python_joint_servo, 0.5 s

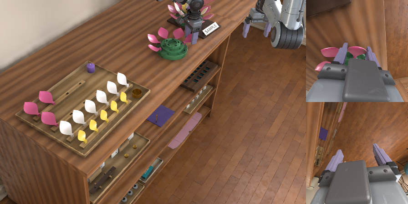R joints -26 -5 10 119 4 -92 -14, 274 -297 176, 0 0 -100, 0 -100 0, 94. L joints 31 -6 -52 41 -42 -57 14, 432 -36 53, 0 -3 -100, -96 -29 1, 56. Torso joints 674. Base. Camera -1085 437 1071, 71 -14 -69, -14 -99 6
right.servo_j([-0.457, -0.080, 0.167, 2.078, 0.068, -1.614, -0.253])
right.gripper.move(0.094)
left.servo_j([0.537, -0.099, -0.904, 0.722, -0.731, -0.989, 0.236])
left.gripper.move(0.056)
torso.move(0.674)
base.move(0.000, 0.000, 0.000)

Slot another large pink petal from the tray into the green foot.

left.servo_j([0.559, -0.139, -0.922, 0.628, -0.686, -0.969, 0.200])
left.gripper.move(0.067)
